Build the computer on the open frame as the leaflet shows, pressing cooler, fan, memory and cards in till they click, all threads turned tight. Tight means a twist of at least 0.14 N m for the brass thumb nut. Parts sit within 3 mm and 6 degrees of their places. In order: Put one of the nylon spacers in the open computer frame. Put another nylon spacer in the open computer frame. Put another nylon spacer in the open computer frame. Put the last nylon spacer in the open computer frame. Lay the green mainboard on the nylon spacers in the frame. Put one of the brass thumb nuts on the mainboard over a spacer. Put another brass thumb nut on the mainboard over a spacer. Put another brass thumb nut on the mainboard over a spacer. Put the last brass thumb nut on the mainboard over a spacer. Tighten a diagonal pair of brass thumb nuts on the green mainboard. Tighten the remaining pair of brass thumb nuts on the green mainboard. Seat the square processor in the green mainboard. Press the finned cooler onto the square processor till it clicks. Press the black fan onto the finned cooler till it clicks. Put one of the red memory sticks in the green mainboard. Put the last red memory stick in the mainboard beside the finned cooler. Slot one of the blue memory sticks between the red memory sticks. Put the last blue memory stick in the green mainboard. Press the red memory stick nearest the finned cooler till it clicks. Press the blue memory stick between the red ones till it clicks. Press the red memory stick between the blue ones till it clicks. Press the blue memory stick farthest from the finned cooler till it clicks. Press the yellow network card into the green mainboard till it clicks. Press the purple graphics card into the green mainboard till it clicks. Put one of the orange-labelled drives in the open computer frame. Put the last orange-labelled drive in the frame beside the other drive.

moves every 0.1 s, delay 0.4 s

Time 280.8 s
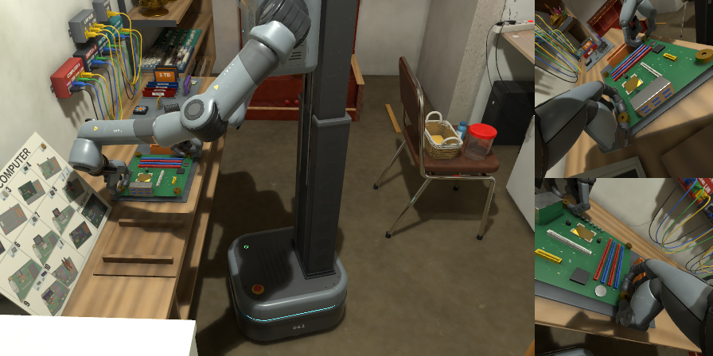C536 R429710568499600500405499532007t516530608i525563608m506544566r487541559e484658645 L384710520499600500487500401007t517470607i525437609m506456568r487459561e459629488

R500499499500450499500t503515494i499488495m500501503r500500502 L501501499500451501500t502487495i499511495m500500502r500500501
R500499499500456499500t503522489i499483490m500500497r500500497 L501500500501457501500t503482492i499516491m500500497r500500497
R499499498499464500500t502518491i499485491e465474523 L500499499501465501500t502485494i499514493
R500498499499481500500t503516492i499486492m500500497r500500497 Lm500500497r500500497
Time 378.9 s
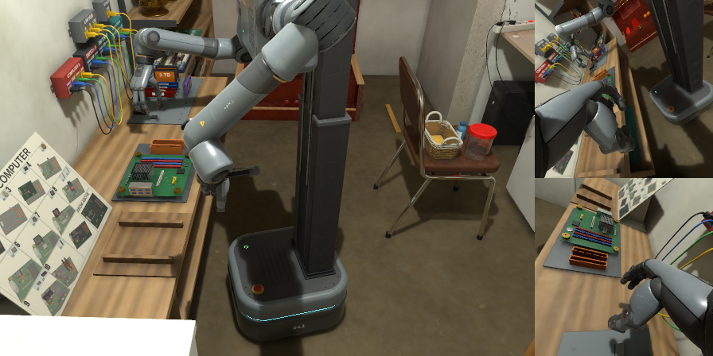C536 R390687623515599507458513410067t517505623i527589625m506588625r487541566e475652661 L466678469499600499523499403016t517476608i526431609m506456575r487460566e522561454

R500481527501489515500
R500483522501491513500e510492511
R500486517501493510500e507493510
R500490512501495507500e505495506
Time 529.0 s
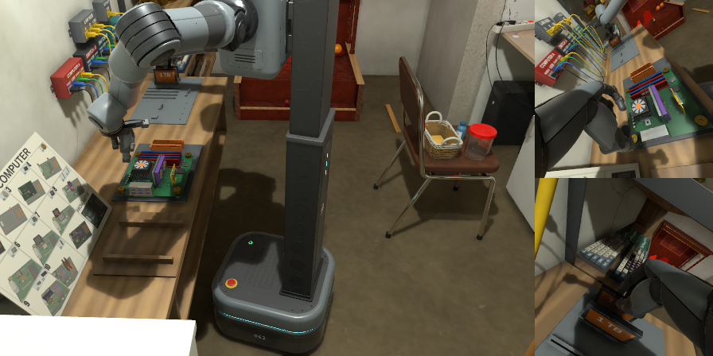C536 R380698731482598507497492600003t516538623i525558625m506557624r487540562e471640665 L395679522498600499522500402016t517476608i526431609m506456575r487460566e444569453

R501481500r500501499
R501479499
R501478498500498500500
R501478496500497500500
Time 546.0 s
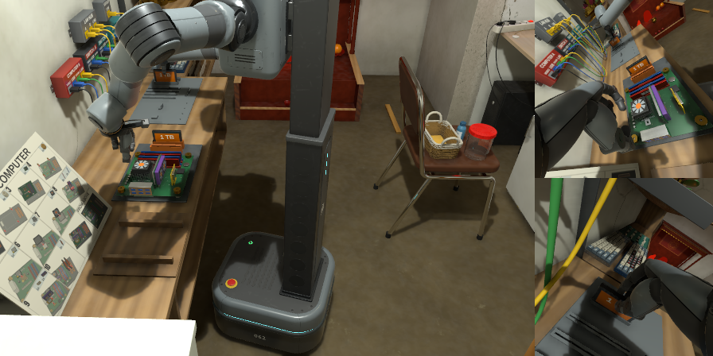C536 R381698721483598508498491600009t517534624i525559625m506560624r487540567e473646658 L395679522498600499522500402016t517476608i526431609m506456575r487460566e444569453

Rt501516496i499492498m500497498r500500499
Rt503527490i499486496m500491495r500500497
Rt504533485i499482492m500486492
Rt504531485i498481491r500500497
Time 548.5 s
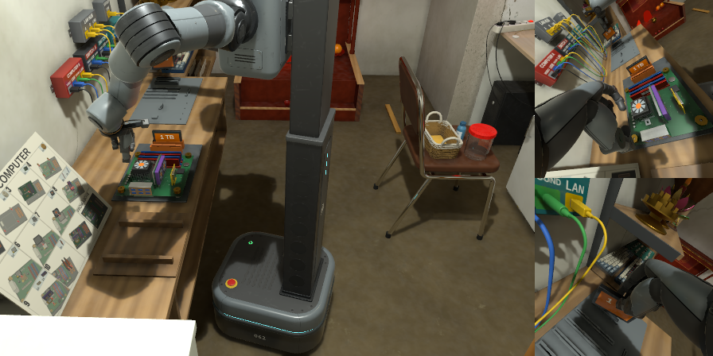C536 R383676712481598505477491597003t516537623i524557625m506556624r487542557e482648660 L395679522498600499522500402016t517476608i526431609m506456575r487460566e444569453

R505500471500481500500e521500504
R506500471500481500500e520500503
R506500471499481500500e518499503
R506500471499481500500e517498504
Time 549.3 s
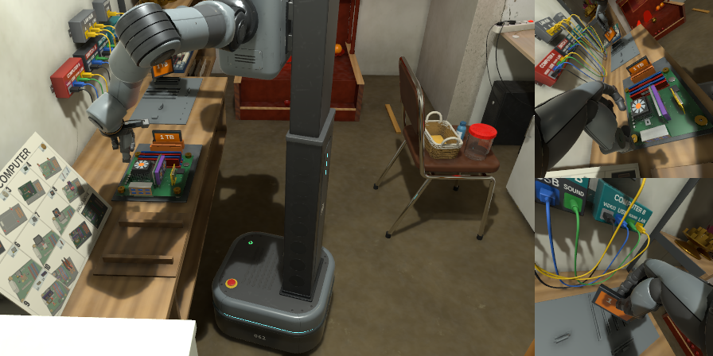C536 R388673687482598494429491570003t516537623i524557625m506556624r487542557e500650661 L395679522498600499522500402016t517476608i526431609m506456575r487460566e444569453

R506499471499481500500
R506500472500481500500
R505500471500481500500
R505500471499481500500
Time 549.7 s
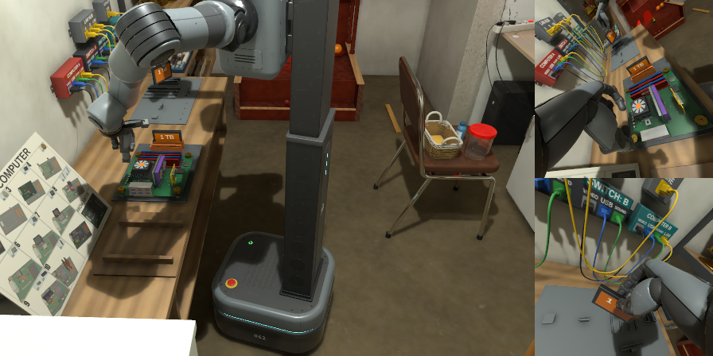C536 R390673674484598490412491547003t516537623i524557625m506556624r487542557e507649663 L395679522498600499522500402016t517476608i526431609m506456575r487460566e444569453

R505499472499482500500
R505499472500482500500t506530486i498479491r500501499
R505499471500481500500
R505499471500481500500
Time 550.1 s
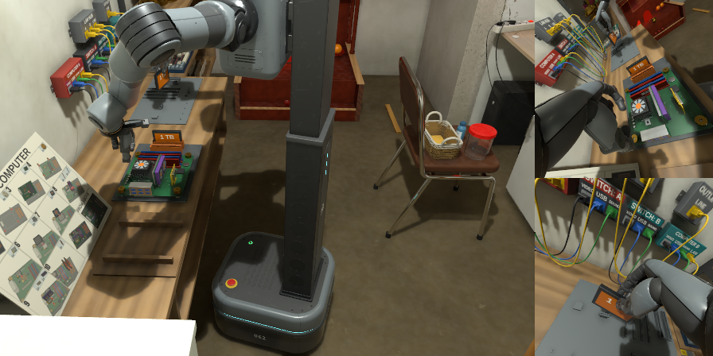C536 R392673661488598486402491520003t516537623i524557625m506556624r487542557e510646667 L395679522498600499522500402016t517476608i526431609m506456575r487460566e444569453

R505500471500481500500
R505500471499481499500
R505499471499481499500
R505499471500481500500
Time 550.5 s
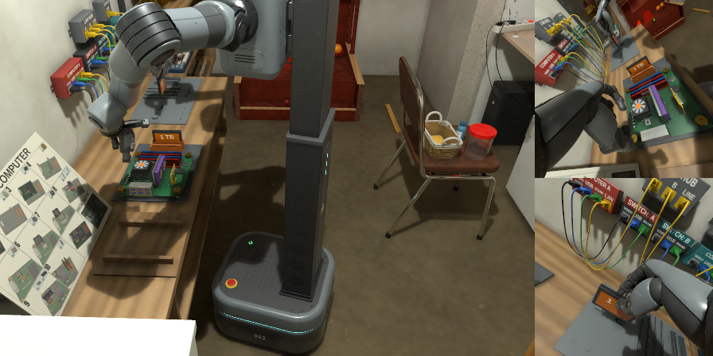C536 R395673648492598483401491492003t517537623i524556625m506556624r486543556e510643671 L395679522498600499522500402016t517476608i526431609m506456575r487460566e444569453

R505499471500481500500
R505500471499481500500
R505500471499481500500
R505499471500481500500
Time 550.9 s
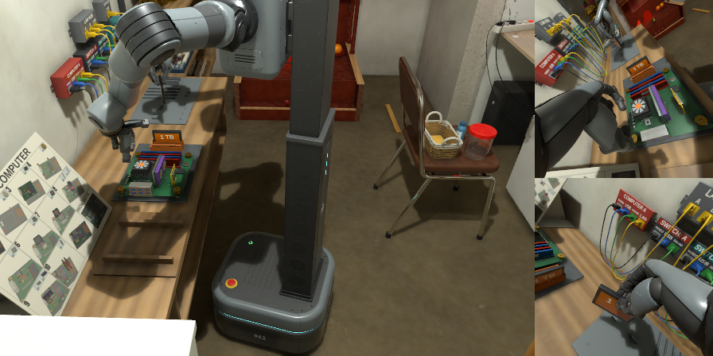C536 R397673635498598482407491464003t517537623i524556625m506556624r486543556e507640674 L395679522498600499522500402016t517476608i526431609m506456575r487460566e444569453

R505499471500481500500
R505499470500481500500
R505499470500482500500
R505499471500482500500i498479490m500486493
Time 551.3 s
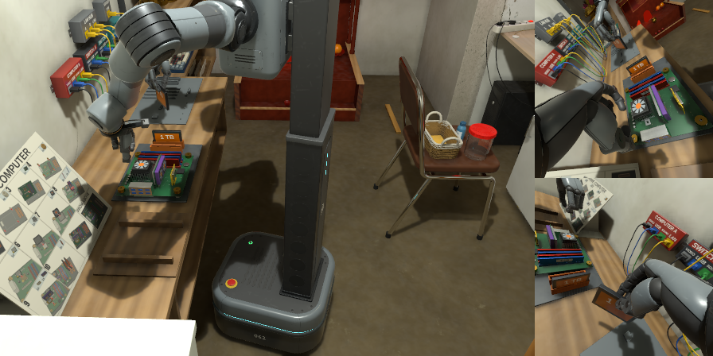C536 R399673623503598482421491439003t517537623i524556625m506556624r486543556e501639677 L395679522498600499522500402016t517476608i526431609m506456575r487460566e444569453

R505500471500481500500
R505500470499481500500
R505499470499481500500
R505499470500481500500
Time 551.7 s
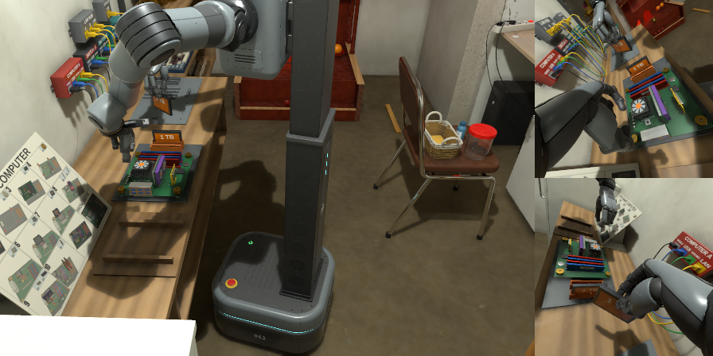C536 R402673610507598484441492420003t517537623i524556625m506556624r486543556e492638676 L395679522498600499522500402016t517476608i526431609m506456575r487460566e444569453

R505499471500481500500
R505500470500481500500
R505504470500481500500
R505510472500482500500
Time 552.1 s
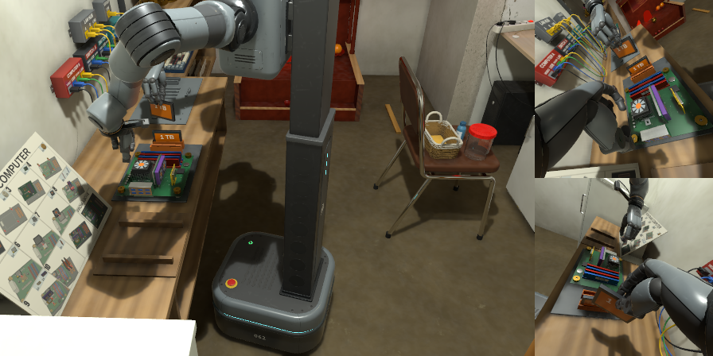C536 R404673597512598487466491406003t517536623i524556625m506556624r486543556e481638673 L395679522498600499522500402016t517476608i526431609m506456575r487460566e444569453

R504521481500488499500
R502530489500493500500
R501527496
R501518499
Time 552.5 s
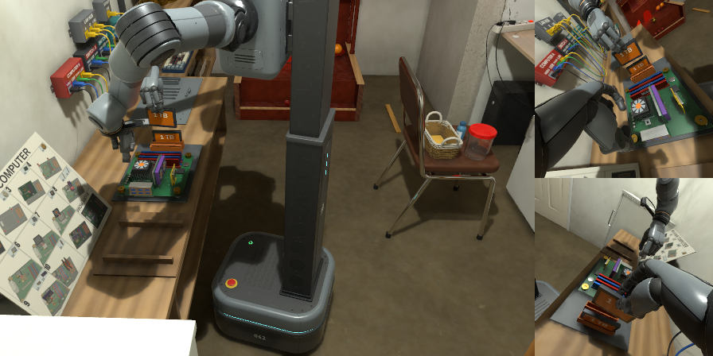C536 R406675584515598491494492401003t517536623i524556625m506556624r486543556e469638667 L395679521498600499522500402016t517476608i526431609m506456575r487460566e444569453

R501509501500500500500
hold
hold
hold
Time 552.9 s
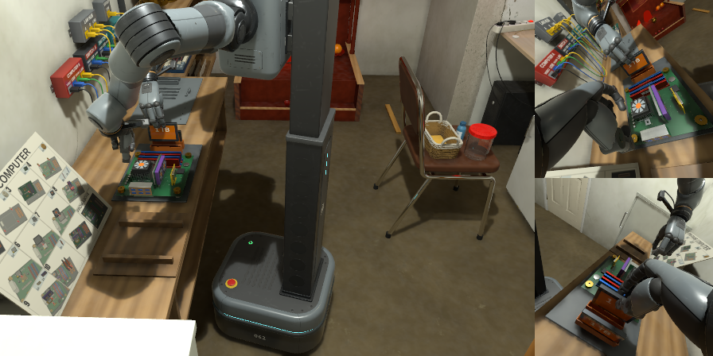C536 R407686580516598493503492400003t517536623i524556625m506556624r486543556e466640661 L395679521498600499522500402016t517476608i526431609m506456575r487460566e444569453

R500501500500501500500
R500503499500502499500
R500503499500502499500
R500503499499502499500
hold
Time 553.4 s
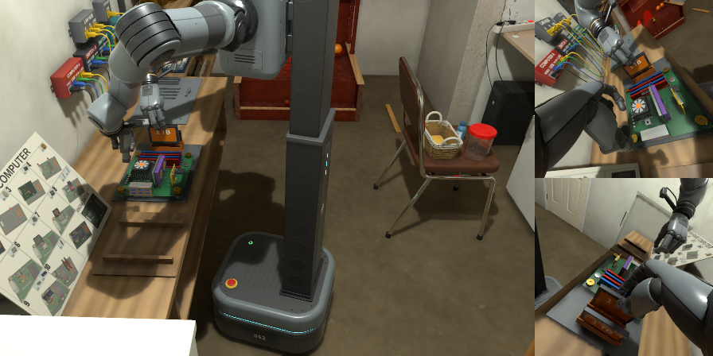C536 R407687580516598493503492400003t517536623i524556625m506556624r486543556e466640661 L395679521498600499522500402016t517476608i526431609m506456575r487460566e444569453

hold
hold
hold
hold
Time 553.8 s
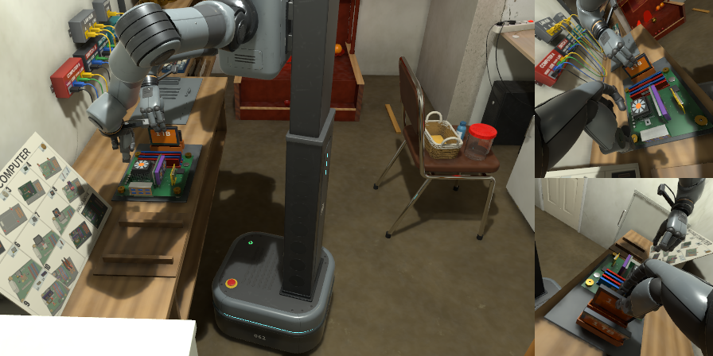C536 R407689580517598491500491400003t517536623i524556625m506556624r486543556e466641661 L395679522498600499522500402016t517476608i526431609m506456575r487460566e444569453

R501499501500500502500
R502499501500500504500
R503501501500500505500i498478489m500487493
R503502501500500505500
R502504501
R501505500
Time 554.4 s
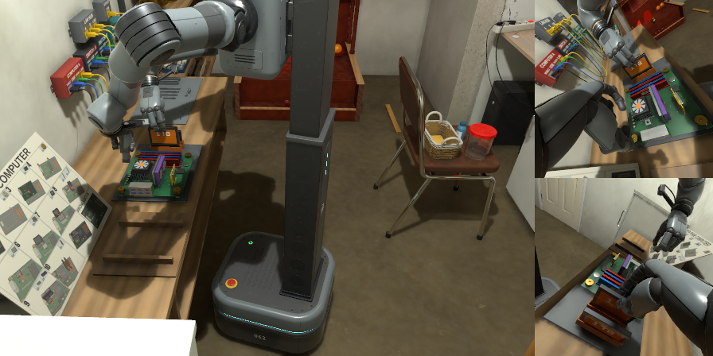C536 R407689580516598491500491400003t517536623i524556625m506556624r486543556e467641661 L395679521498600499522500402016t517476608i526431609m506456575r487460566e444569453

R501504500
R502502500500500499500
R500501500500500497500
R497502500499500495500
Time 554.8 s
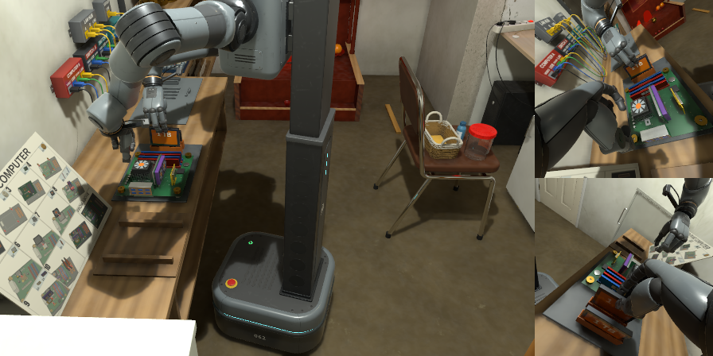C536 R408690580510599491501491400003t517536624i524556625m506556624r486543556e470642662 L395679522498600499522500402016t517476608i526431609m506456575r487460566e444569453

R496503500499500495500
R497506500500500496500
R498509500
R499511500
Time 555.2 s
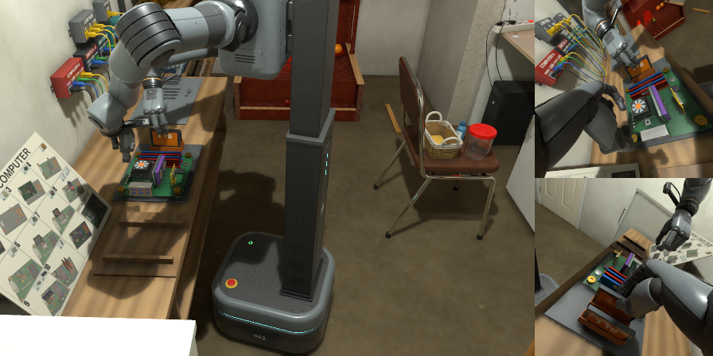C536 R408691580513599491501491400003t517536624i524556625m506556624r486543556e470642662 L395679522498600499522500402016t517476608i526431609m506456575r487460566e444569453

R500510500500500501500
R501508500
R500505500
hold
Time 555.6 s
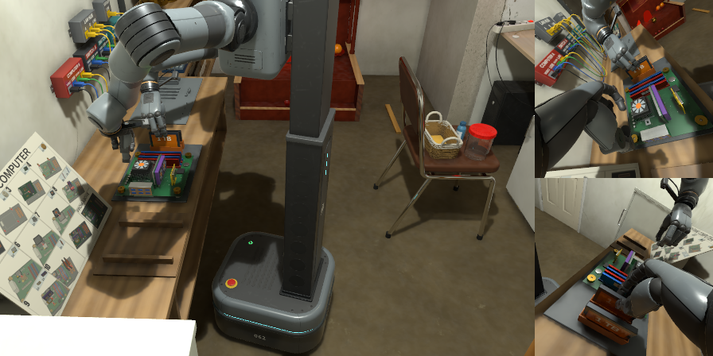C536 R407694580518598491500490400003t517536624i524556625m506556624r486543556e467642660 L395679521498600499522500402016t517476608i526431609m506456575r487460566e444569453

Rt505530486
hold
Rt504523491i499483493m500490495
R500500500t501508498i500494498m500497499
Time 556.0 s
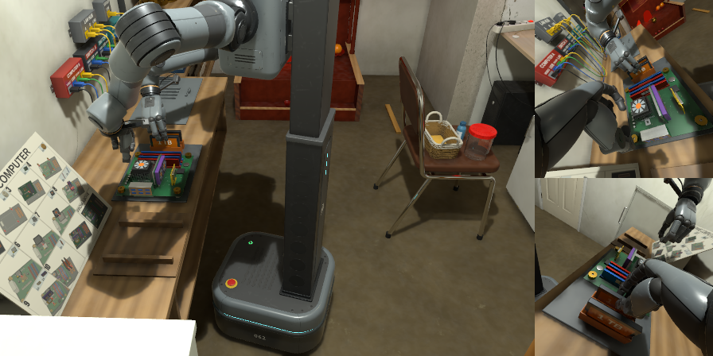C536 R407697580517598491500490400003t517536624i524556625m506556624r486543556e468643659 L395679522498600499522500402016t517476608i526431609m506456575r487460566e444569453

Rt500499500i500501500m500501500
Ri500501500m500501500
Rt500499500i500502500m500502500
Rt500499500i500502500m500502500
Rt500496499i501506499m500505499r500499502
Ri500505499r500499505
Rt500498500i500503500m500503500r500499505
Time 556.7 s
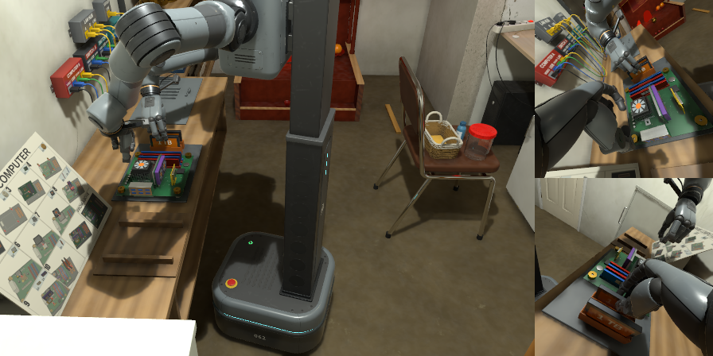C536 R407697580517598491500491400007t516534624i524558625m506558625r486543556e468643659 L395679522498600499522500402016t517476608i526431609m506456575r487460566e444569453

Rr500499505
R500499500i500499500r500499505
R500494500r500499505
R500487500
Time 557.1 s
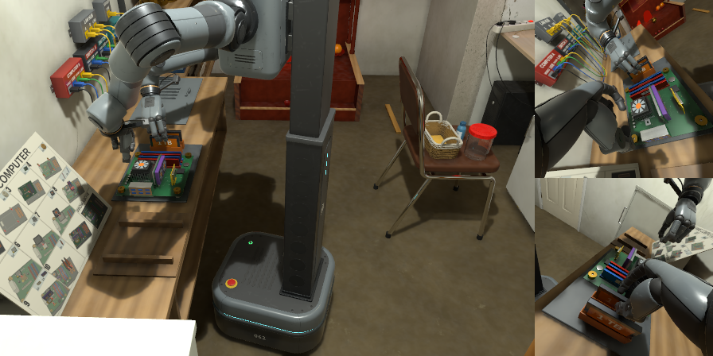C536 R407697580517598491500490400015t516531623i525563624m506562624r487542559e468643659 L395679522498600499522500402016t517476608i526431609m506456575r487460566e444569453

R500479500
R501471501
R501464501
R500460500t500498500i500503500m500503500
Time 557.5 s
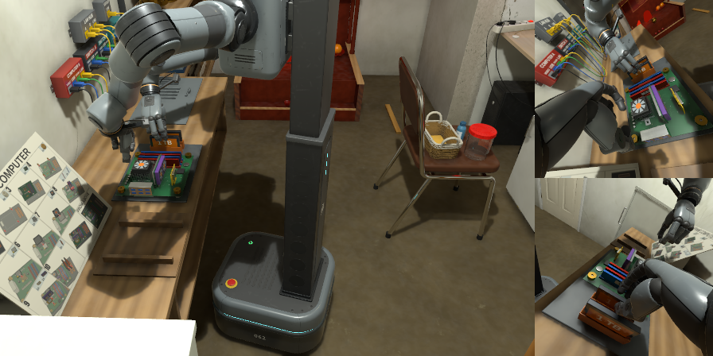C536 R407696580517598491500490400016t516531624i525563625m506563624r487541566e468643659 L395679522498600499522500402016t517476608i526431609m506456575r487460566e444569453

R500460500t500492500i501508500m500508500
R500461500t501487500i501513500m500513500
R501471500t501483500i502516500m500516500
R500482500t500485500i501515500m500515500
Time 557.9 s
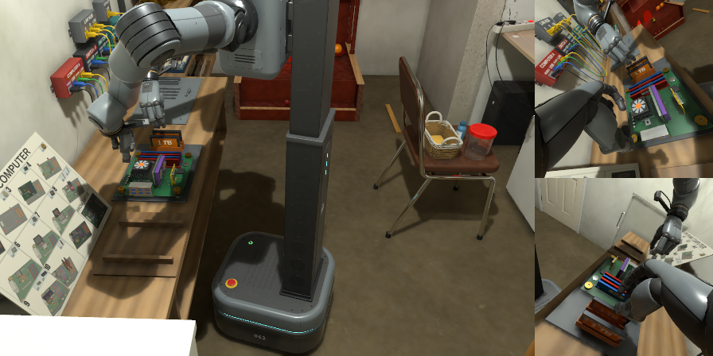C536 R407682580517598491500491400016t516531624i525563625m506563624r487541567e467640662 L395679522498600499522500402016t517476608i526431609m506456575r487460566e444569453

R500492500
hold
hold
hold
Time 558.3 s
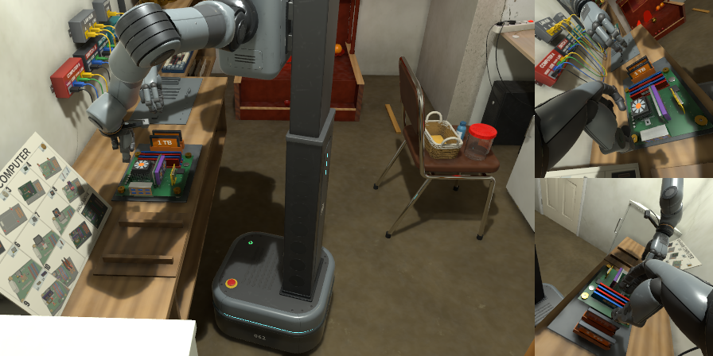C536 R408668580517598491500491400046t517516624i526578625m506578624r487541567e464637664 L395679522498600499522500402016t517476608i526431609m506456575r487460566e444569453

hold
hold
hold
hold
